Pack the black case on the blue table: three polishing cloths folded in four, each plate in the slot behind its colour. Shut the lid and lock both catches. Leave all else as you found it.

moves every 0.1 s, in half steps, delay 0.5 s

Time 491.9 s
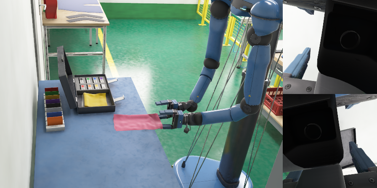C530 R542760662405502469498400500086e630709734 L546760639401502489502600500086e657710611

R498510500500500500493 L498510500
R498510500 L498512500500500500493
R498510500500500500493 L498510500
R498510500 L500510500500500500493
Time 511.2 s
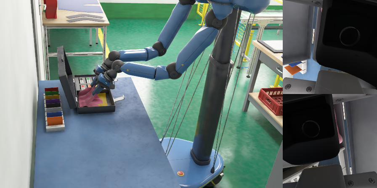C530 R445751704445580476422441482002e548701756 L450751680441580494578560517002e565700675

L508508502
R502502500
hold
hold
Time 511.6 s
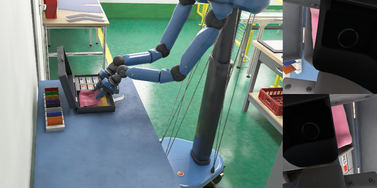C530 R450758704442577475424437483002e554704758 L455758681437578493576563517002e571703675

R502502500500500500520 L504502501500500500520
R506502501 L506504501
hold
R502500500
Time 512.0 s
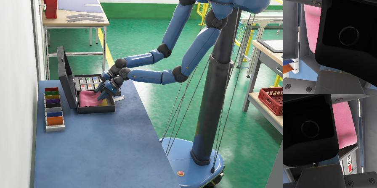C530 R452760705440576474425436483002e556705759 L457760682436577493575564517002e573704675

hold
L502498500
R506492501 L506492501
R514484503500500498500 L512486503500500498500
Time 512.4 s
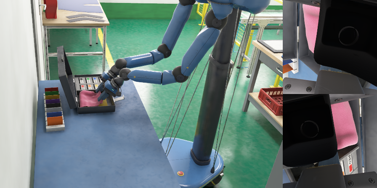C530 R453761705441576474425436483002e556705759 L458761682436577493575564517007e574704675

R519478504501500494500 L519476504501500494500
R521472505502500492500 L523472505502500492500
R523470505501500494500 L523472505501500494500
R523472505501500494500 L521470505501500494500
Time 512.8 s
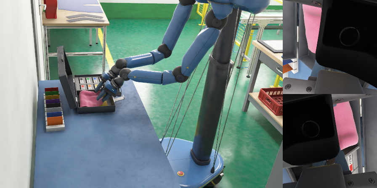C530 R453761705441576474425436483022e556705759 L458761682436577493575564517022e574704675

R521470505501500494500 L521468505501500494500
R520468502501500494500 L521470505501500494500
R522470503501500494500 L521470505501500494500
R521470505501500494500 L519468504501500494500
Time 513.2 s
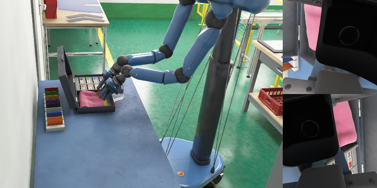C530 R456756706443578475423439483022e559706761 L462756683439579493577561517022e577705674

R519468504501500494500 L519468504501500494500
R519468504501498494500 L519468504501500494500
R519468504502500492500 L519468504501500494500
R518470504502500492500 L518470504501500494500
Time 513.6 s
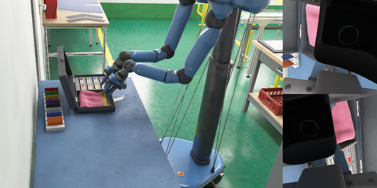C530 R461749707447581476420442482022e562707762 L467750684442582494580558518022e580706674

R514474503 L516474504501500494500
R512480503501500496500 L512480503501500494500
R508490502 L506490501
hold
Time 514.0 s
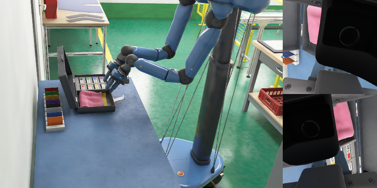C530 R466742708450583476418446481022e563707762 L471742685446584495582554518022e581706674

hold
R484504496502500502485 L500498492502496502497
R471508493502502502500 L502494482503490503500
R457512490502502502500 L502494472507484504500
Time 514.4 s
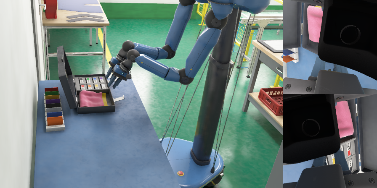C530 R470737709454586477416450481022e563707762 L475737686450586496584550519022e581706674

R448516486503502505500 L502492466507482504500
R444516485503502505500 L502492464507482504500
R444516485503502505500 L503492462509480504500
R446516486503504505500 L504490464509480504500
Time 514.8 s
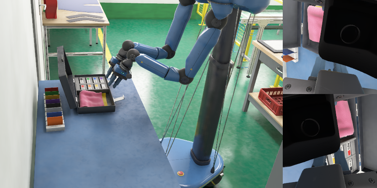C530 R469737709454586478416450481022e562707762 L475736685449586496584550520022e581706674

R446516486503504505500 L504490464507482504500
R446518486 L505490462507482504500
R447522488 L503490462509480504500
R449526488 L502492464509480504500
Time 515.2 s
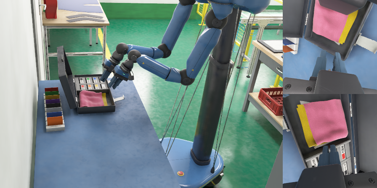C530 R458740706451585480417448481005e554704758 L475735678448585494579551534019e582707673

R449528488 L502492464507480504500
R455532490 L502490464507480504500
R465536492 L505490462507482504500
R481536496 L505490462507482504500
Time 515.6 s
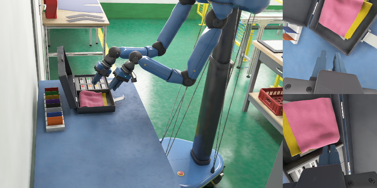C530 R445744703449584483418446482005e544698752 L476733669446584492571551548019e584707671

R492532498 L504490464509480504500
R498528500 L502490464509480504500
R500526500 L504490464507482504500
R500524500 L505490462507482504500
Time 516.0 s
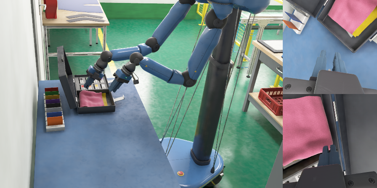C530 R434751700449584483418446482005e534690748 L477731661445583489561549562019e585708669

R502522500 L503492462507480504500
R500516500 L503490462507480504500
R502512500 L504490464507480504500
L504492464509480504500
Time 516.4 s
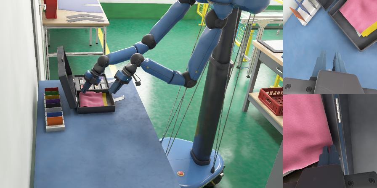C530 R431759700448584483418446482005e528685746 L477729653445582487550546574019e585708668

L504492464509482504500
R500488500 L505490462507482504500
R500476500 L503490462507480504500
R500462500 L502492464507480504500
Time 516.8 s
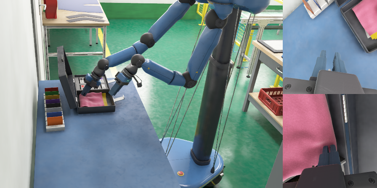C530 R431764700448584483418446482004e526683744 L478727644444581483537542583019e584707666

R502450500 L504490464507480504500
R514452503 L504490464509482504500
R529458507 L505490462509482504500
R545454510 L504492464507480504500
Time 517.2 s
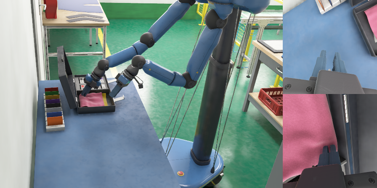C530 R431763700448584483418446482005e526683744 L479725636445581481523537590019e584707664

R555442512 L504490464507480504500
R558436513 L504490464507482504500
R558438515 L505490462507482504500
R548450532502500500500 L505492462509480504500
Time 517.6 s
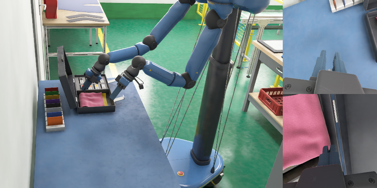C530 R432754700448584483418446482005e532689747 L479723627445581478508531595019e582707662

R536462549 L505492462509480504500
R526472567502502500500 L504490464507480504500
R521480581 L504490464507480504500
R519482586502500502500 L504492464507482504500
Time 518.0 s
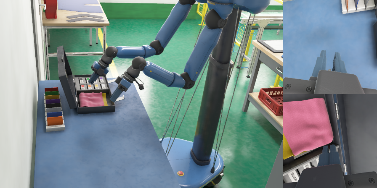C530 R444741702448584482418446482005e543698752 L480721619446581475493525596019e580706660

R517482586 L504490464507482504500
R518482584502502500500 L504490464507480504500
R518482584 L505492462509480504500
R518482584502502502500 L505492462509480504500
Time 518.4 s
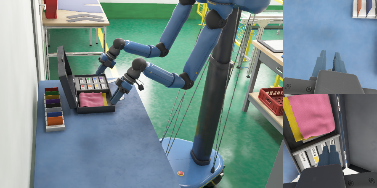C530 R452732713448584484418445482005e552703758 L481719611448581472477518596019e578705657

R518482584 L504490464507482504500
R518482584 L504490464507482504500
R517482586502502500500 L504490464507482504500
R518482584 L505494470505484503500
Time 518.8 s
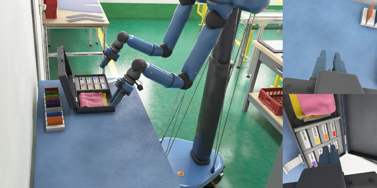C530 R457728732447583484419444482005e559706766 L482717602450581470463512592019e576703654

R518480584 L502494480505488503500
R518480584502500502500 L503496488
R518482582502502502500 L501498496500498500500
R515486567502502500500
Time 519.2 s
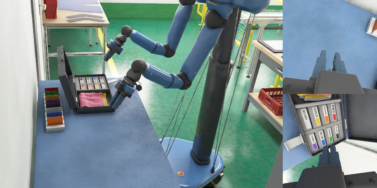C530 R461723753445583485419444482005e566709773 L483715593452582468448503585019e573701649

R511490550
R506494526
hold
R498498500
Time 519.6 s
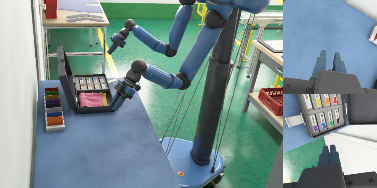C530 R465719770444582486420443482005e568709775 L483714589453582467442500582019e572700647

hold
R500500500 B501500499
B504503490
B511508475
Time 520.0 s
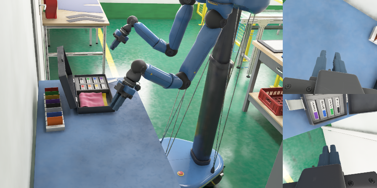C530 R468717781444582487420443482005e569709777 L483714589453582466442500581019e572700647

L498502500 B519513459
B526517447
B529520440
B530521437
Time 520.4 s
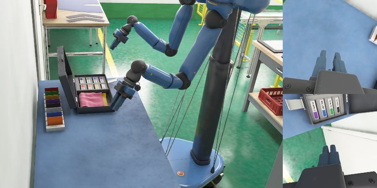C530 R467717781444582487420443482005e568709777 L483714589453582467442500581019e572700647

B529519438
B525517446
B519513459
B511508474
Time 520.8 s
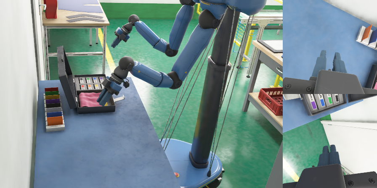C530 R469716791443582494419443492005e568709776 L462714599449582472452500588019e556700646

hold
hold
B500500500
hold
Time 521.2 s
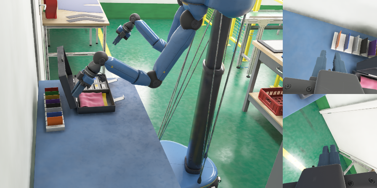C530 R471717806443582505418443507005e567709773 L429715618446582482469500595019e532700648

hold
hold
hold
hold
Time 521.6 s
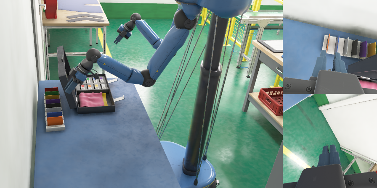C530 R473717810443582507419443511005e567709772 L422715625445582484473500596019e526700649

R504502499 L502502500
R502516500e500518500 L502516500e500516500
R500534500e498534500 L500532500e500534500
R498546500e502542500 L498546500e500542500
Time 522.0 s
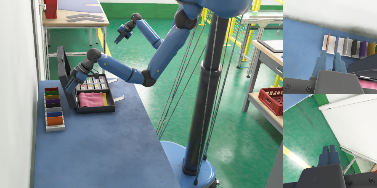C530 R473717810443582507419443511005e567709772 L422714625445582485473500596019e526700649

R498548500e504540498 L498550500e502542502
R500546500e504540498 L500546500e502542502
R502540500e502540500 L502538500e500540500
R502536500e500540500 L502534500e498540500
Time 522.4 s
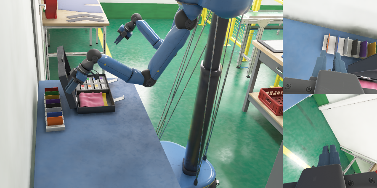C530 R474719810443582507419443511005e567710772 L422716625445582485473500596019e526702649

R502538500e498540500 L502536500e498540500
R500536500e498540502 L500536500e498540500
R500524500e494536503 L498526500e494536499
R500508500
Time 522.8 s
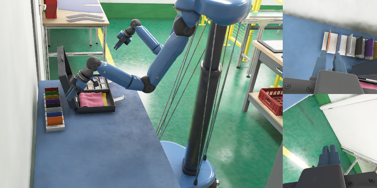C530 R473730810443582507419443511005e568722772 L422728625445582485473500596019e526713649

hold
hold
hold
hold
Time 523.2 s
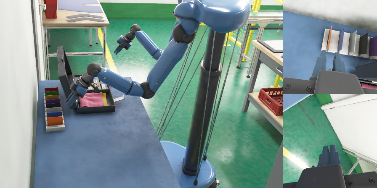C530 R473738810443582507419443511005e567729772 L422735625445582485473500596019e526720649

hold
hold
hold
hold
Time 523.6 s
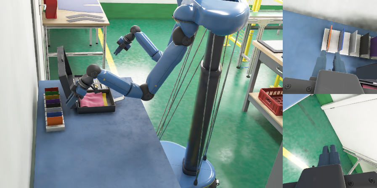C530 R473739810443582507419443511005e567731772 L422736625445582485473500596019e525722649

hold
L494510499
L485520496
L479528491
L472534489
R500500500 L470538490
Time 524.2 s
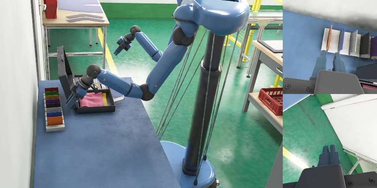C530 R473739810443582507419443511005e567731772 L422736625445582485473500596019e525722649

L470538490
L472538489
L473538491
L473538491
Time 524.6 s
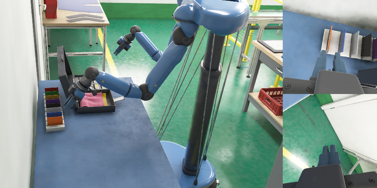C530 R473739810443582507419443511005e567731772 L419741624445582485473500596019e524722649

L475538493
L479532495
L485524496
L492510497
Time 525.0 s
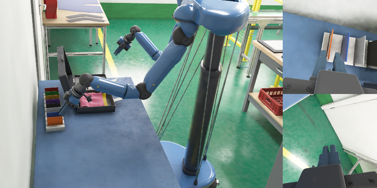C530 R473739810443582507419443511005e567731772 L412749621445582485473500596019e521720647

hold
hold
hold
hold
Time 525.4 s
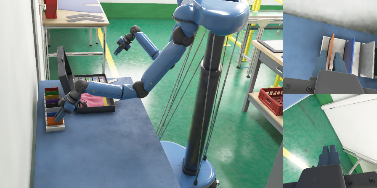C530 R473739810443582507419443511005e567731772 L407758620445582485473500596019e517717646

L500500500500500500494
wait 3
L502500502500500500494
L500500500500500500496
L500500500500500500497
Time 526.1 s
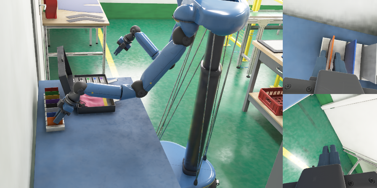C530 R473739810443582507419443511005e567731772 L406759619445582485473500596019e516716646

L500498500500500500497
hold
hold
hold
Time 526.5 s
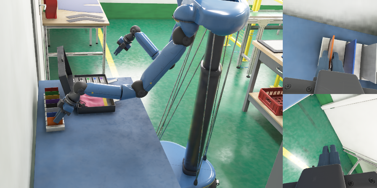C530 R473739810443582507419443511005e567731772 L406759619445582485473500596008e516716646

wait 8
L500498498
hold
hold
hold
hold
L502500500
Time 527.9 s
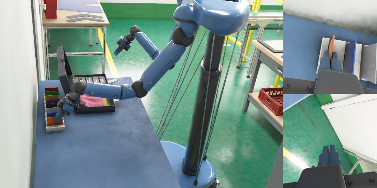C530 R473739810443582507419443511005e567731772 L406759619445582485473500596006e516716646

L502500498
L501500496
L501498494
L503498492
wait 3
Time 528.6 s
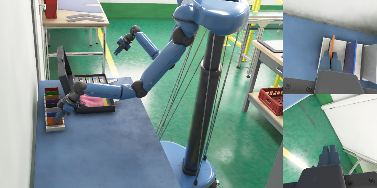C530 R473739810443582507419443511005e567731772 L406759619445582485473500596006e516716646

L500500498
L500500502
L500498502
L501498504
